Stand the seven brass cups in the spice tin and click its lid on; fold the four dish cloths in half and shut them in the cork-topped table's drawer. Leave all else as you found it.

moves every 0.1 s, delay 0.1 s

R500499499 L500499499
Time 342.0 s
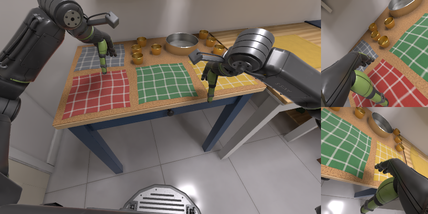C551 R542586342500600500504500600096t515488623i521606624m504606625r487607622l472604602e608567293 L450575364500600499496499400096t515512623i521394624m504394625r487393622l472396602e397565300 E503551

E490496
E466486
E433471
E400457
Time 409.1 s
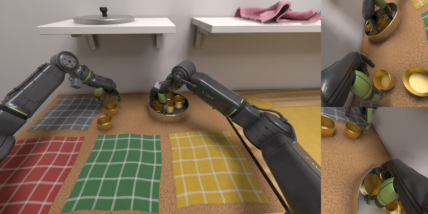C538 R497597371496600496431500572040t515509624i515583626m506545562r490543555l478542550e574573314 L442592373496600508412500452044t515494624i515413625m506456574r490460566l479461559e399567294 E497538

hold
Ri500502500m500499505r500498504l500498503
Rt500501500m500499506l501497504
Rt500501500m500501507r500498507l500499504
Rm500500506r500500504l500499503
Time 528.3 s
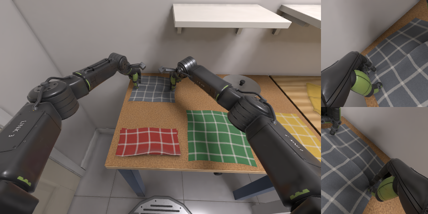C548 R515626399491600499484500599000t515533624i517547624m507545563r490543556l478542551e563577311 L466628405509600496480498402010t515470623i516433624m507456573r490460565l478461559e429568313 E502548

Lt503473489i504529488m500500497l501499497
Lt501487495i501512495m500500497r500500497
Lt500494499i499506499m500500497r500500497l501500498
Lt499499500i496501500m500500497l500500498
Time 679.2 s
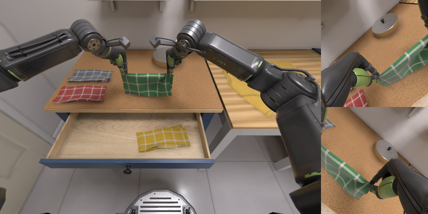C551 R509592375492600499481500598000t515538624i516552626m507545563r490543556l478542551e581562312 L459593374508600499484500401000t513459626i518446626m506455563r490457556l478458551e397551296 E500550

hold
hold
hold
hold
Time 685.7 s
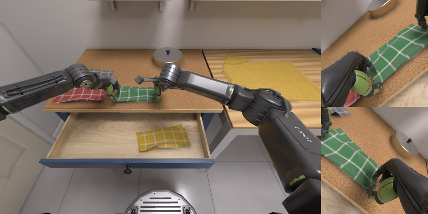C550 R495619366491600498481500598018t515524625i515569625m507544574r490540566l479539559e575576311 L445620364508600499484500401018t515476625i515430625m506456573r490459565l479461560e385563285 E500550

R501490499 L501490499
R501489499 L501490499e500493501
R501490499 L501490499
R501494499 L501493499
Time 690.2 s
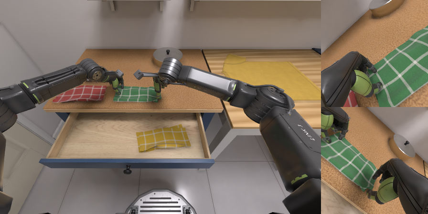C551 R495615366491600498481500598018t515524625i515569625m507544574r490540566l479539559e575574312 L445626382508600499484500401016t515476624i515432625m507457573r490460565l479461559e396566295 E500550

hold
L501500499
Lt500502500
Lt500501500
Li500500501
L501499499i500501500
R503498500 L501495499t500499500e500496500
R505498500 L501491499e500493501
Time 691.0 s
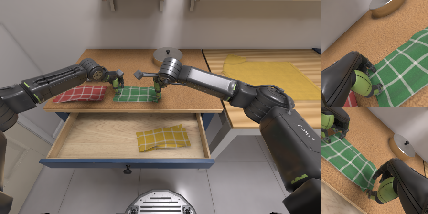C550 R495615366491600498481500598018t515524625i515569625m507544574r490540566l479539559e575574312 L445626382508600499484500401020t515478625i515430626m507457575r490460566l479461560e397566295 E500550

R508497500 L501486499t500498500
R511497500 L501485498t500498500
R513496502 L502485496
R513496502e508502497 L504487493
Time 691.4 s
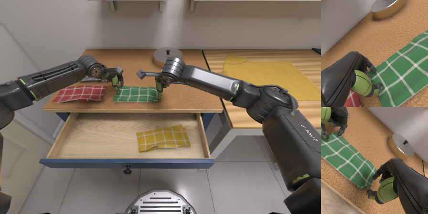C551 R498614366491600498481500598018t515524625i515569625m507544574r490540566l479539559e577574311 L446622382508600499484500401018t515477625i515431625m507457575r490460566l479461560e396564295 E500550

R513496502 L509488489
R513497502 L514490484
R513497501 L519490478
R513497501 L521489474
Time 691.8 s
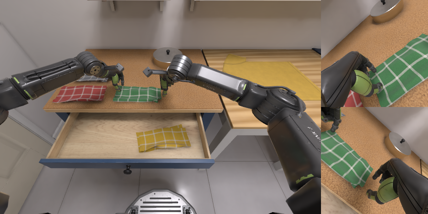C551 R504613368491600498481500598018t515524625i515569625m507544574r490540566l479539559e582574309 L450617377508600499484500401017t515476625i515431625m507457575r490460566l479461560e394561293 E500550

R511497501 L520490475
R509497501 L517492479
R507497501 L512494485
R505498501 L508495490
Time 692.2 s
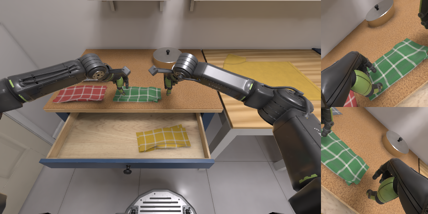C550 R507613369491600498481500598018t515524625i515569625m507544574r490540566l479539559e584573309 L457614368508600499484500401017t515476625i515431625m507457575r490460566l479461560e392561293 E500550

R503498500
L502498498
hold
hold
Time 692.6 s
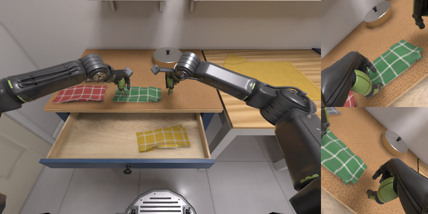C551 R509612369491600498481500598018t515524625i515569625m507544574r490540566l479539559e585573309 L459613366508600499484500401017t515476625i515431625m507457575r490460566l479461560e393560293 E500550

Lt499508499i504505500
Lt497519500i505508501
Li505508501
Li503508500
Li502507499
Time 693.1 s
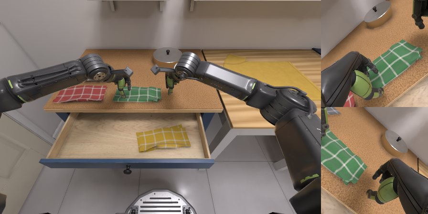C551 R509612369491600498481500598018t515524625i515569625m507544574r490540566l479539559e585573309 L459613366508600499484500401030t512493625i520438626m507457575r490460566l479461560e393560293 E500550

Li500505499
hold
Li500501500
hold
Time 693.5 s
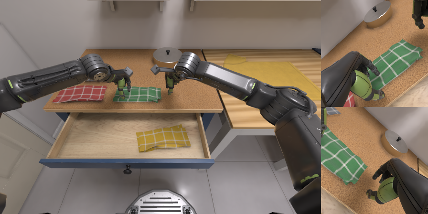C551 R509612369491600498481500598018t515524625i515569625m507544574r490540566l479539559e585573309 L459613366508600499484500401029t512495625i521445625m507457575r490460566l479461560e393560293 E500550

hold
Rt498484500i505492501
Rt497481500
Ri505492501
Ri502491499
hold
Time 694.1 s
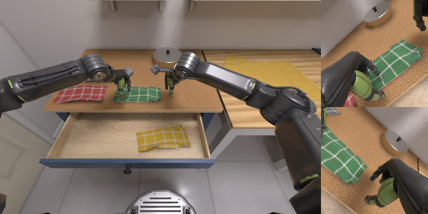C551 R509612369491600498481500598032t512506625i521561627m507544574r490540566l479539559e585573309 L459613366508600499484500401029t512495625i521445625m507457575r490460566l479461560e393560293 E500550

Ri500496499
hold
hold
hold
B500503500
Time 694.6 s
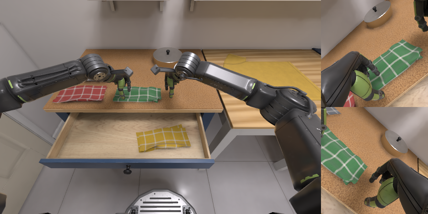C551 R509612369491600498481500598030t512505625i521556626m507544574r490540566l479539559e585573309 L459613366508600499484500401029t512495625i521445625m507457575r490460566l479461560e393560293 E500550

B500511500
B501523500
B501535499
B502545499
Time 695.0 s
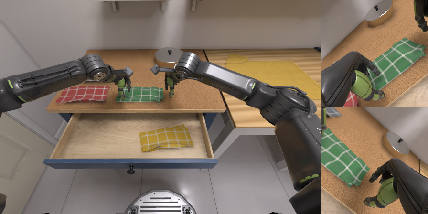C550 R508612369491600498481500598030t512505625i521556626m507544574r490540566l479539559e583573309 L458613366508600499484500401029t512495625i521445625m507457575r490460566l479461560e390560293 E500550

R496499499 B502552500
B502557500
B502559499
B502559499
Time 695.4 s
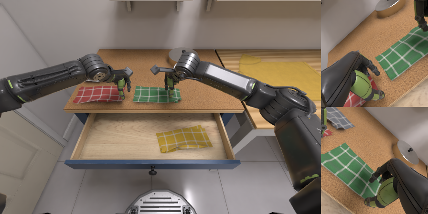C551 R509612369491600498481500598030t512505625i521556626m507544574r490540566l479539559e585573309 L459613366508600499484500401029t512495625i521445625m507457575r490460566l479461560e393560293 E500550

B501556499
B501550500
B501542500
B501533500
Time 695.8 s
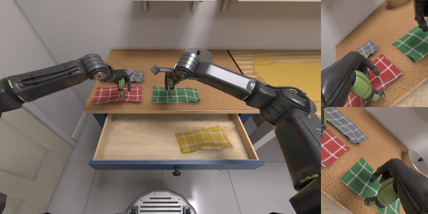C550 R509612369491600498481500598030t512505625i521556626m507544574r490540566l479539559e586573309 L460613366509600499484500401029t512495625i521445625m507457575r490460566l479461560e394560293 E500550

B501521499
B501509500
hold
B500500500
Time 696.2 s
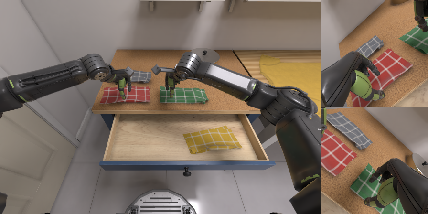C551 R510612369491600498481500598030t512505625i521556626m507544574r490540566l479539559e587573308 L460613366508600499484500401029t512495625i521445625m507457575r490460566l479461560e394560293 E500550

B500501499
L497499498 B500503500
B500505500
B500506500
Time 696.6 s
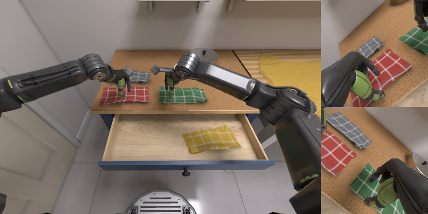C550 R509612369491600498481500598030t512505625i521556626m507544574r490540566l479539559e585573309 L459613366508600499484500401029t512495625i521445625m507457575r490460566l479461560e392560293 E500550

B500506500
B500507500
B500507500
B500508500
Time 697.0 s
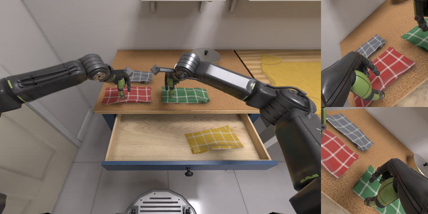C551 R509612369491600498481500598030t512505625i521556626m507544574r490540566l479539559e585573309 L459613366508600499484500401029t512495625i521445625m507457575r490460566l479461560e392560293 E500550

B500509500
B501509500
B501509500
B500510500
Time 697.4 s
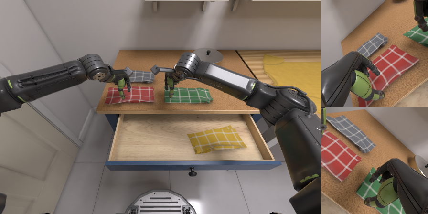C550 R509612369491600498481500598030t512505625i521556626m507544574r490540566l479539559e585573309 L459613366508600499484500401029t512495625i521445625m507457575r490460566l479461560e392560293 E500550

B500511499
B500511500
B501511500
B501511500
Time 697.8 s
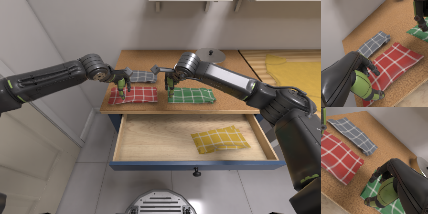C550 R509612369491600498481500598030t512505625i521556626m507544574r490540566l479539559e585573309 L459613366508600499484500401029t512495625i521445625m507457575r490460566l479461560e392560293 E500550

B500511500
B500511500
B500510500
B500510500
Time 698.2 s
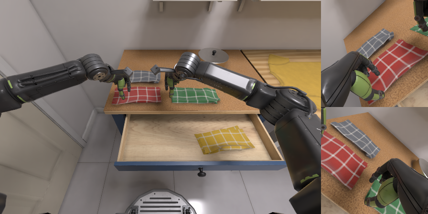C550 R509612369491600498481500598030t512505625i521556626m507544574r490540566l479539559e585573309 L459613366508600499484500401029t512495625i521445625m507457575r490460566l479461560e393560293 E500550

B500510500
B501510499
B501510499
B500509500
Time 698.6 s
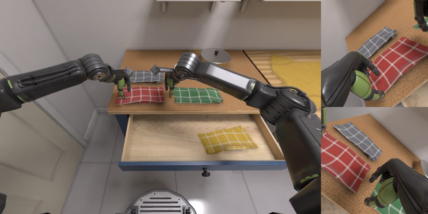C550 R509612369491600498481500598030t512505625i521556626m507544574r490540566l479539559e585573309 L459613366508600499484500401029t512495625i521445625m507457575r490460566l479461560e392560293 E500550

B500508500
B500507500
B500506500
B500506500
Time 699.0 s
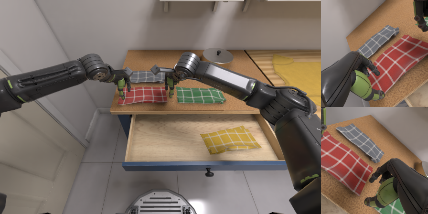C550 R509612369491600498481500598030t512505625i521556626m507544574r490540566l479539559e585573309 L459613366508600499484500401029t512495625i521445625m507457575r490460566l479461560e393560293 E500550

B500505500
B500504500
B500503500
hold
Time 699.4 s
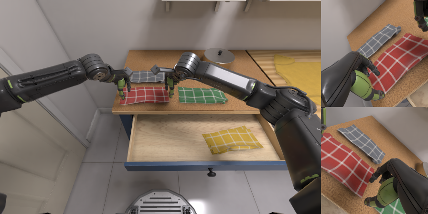C551 R509612369491600498481500598030t512505625i521556626m507544574r490540566l479539559e585573309 L459613366508600499484500401029t512495625i521445625m507457575r490460566l479461560e393560293 E500550

B500501500
hold
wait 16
E501500
E511500
